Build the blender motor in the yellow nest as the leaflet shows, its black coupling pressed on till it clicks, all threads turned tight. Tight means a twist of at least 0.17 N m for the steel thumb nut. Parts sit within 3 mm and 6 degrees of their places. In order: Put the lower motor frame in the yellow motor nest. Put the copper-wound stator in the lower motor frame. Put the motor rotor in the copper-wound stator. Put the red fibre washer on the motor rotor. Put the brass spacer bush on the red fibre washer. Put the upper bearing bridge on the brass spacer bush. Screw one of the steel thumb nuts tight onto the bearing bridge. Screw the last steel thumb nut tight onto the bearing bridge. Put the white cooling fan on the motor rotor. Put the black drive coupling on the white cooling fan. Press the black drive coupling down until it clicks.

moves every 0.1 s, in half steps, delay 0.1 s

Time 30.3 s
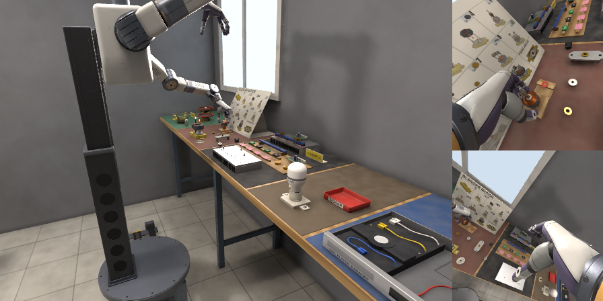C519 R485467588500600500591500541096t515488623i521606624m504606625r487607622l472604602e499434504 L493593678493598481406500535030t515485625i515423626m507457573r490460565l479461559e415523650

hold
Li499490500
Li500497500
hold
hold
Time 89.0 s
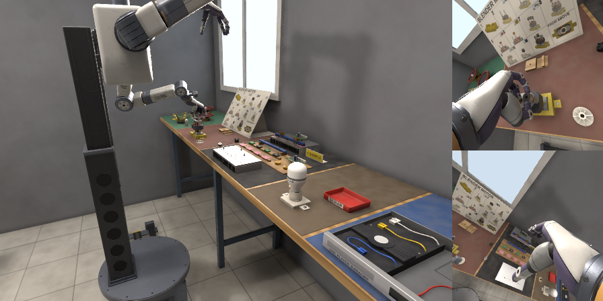C519 R485467588500600500591500541096t515488623i521606624m504606625r487607622l472604602e499434504 L455582645500600502432501427006t512469607i524439609m506456570r490459562l479459555e356548624

Li498510496
Lt498498500i502501500
Lt497501500i503498500
Lt497502500i503497500
Lt500502499i500496499
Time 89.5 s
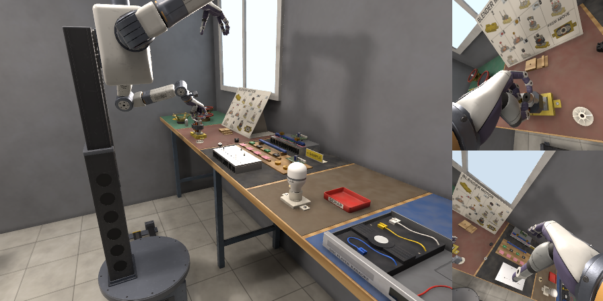C519 R485467587500600500591500541096t515488623i521606624m504606625r487607622l472604602e499434504 L455582645500600502432501427005t506468607i530440609m506456570r490459562l479459555e356548624

Lt506503499i495495499
Lt511504500i490495500
Lt512503500i489497500
Lt508500500i493501500
Lt503495499i497506499
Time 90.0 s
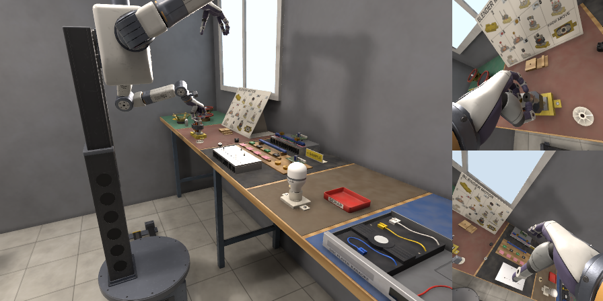C519 R485467588500600500591500541096t515488623i521606624m504606625r487607622l472604602e499434504 L455582645500600502432501427012t518472606i519434608m506456570r490459562l479459555e356548624

Lt501491497i501510497
Lt500490497i501510497
Lt498491497
Li502509497
Lt497491496i503509496
Lt497490496i504510496
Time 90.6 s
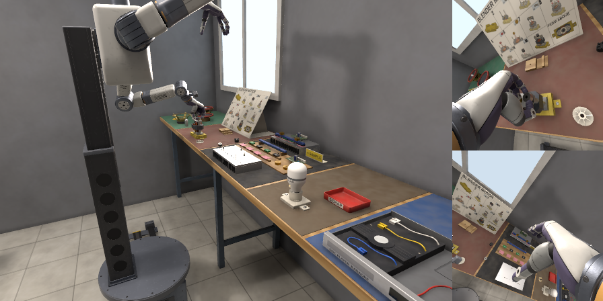C519 R485467587500600500591500541096t515488623i521606624m504606625r487607622l472604602e499434504 L455582645500600502432501427008t518469607i518438609m506456570r490459562l479459555e356548624

Lt497489496i503510496
Lt497489496i502510496
Lt498488496i501511496
hold
Lt501488496
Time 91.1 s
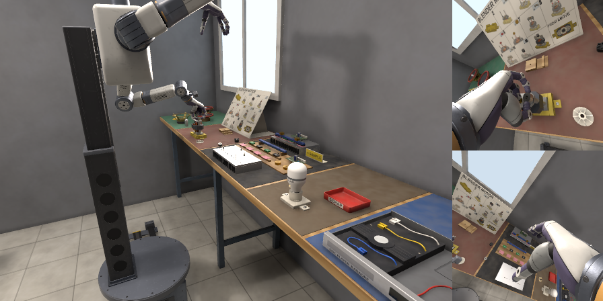C519 R485467587500600500591500541096t515488623i521606624m504606625r487607622l472604602e499434504 L455582645500600502432501427005t510468607i526440609m506456570r490459562l479459555e356548624

Lt498500500i503499500
Lt496502500i503497500
Lt498503499
Lt503503499i497495499
Lt510504500i492495500
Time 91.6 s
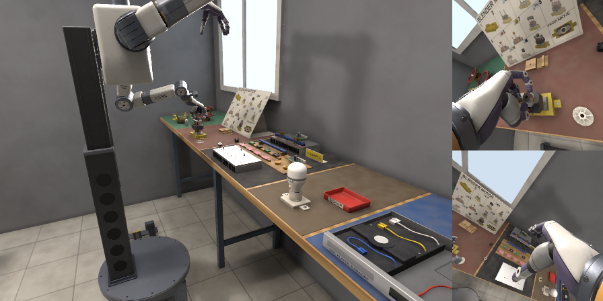C519 R485467588500600500591500541096t515488623i521606624m504606625r487607622l472604602e499434504 L455582645500600502432501427006t505468607i530439609m506456570r490459562l479459555e356548624

Lt513503500i489496500
Lt510501500i491499500
Lt505497499i495504499
Lt502493498i500509498
Lt501490497i502511497
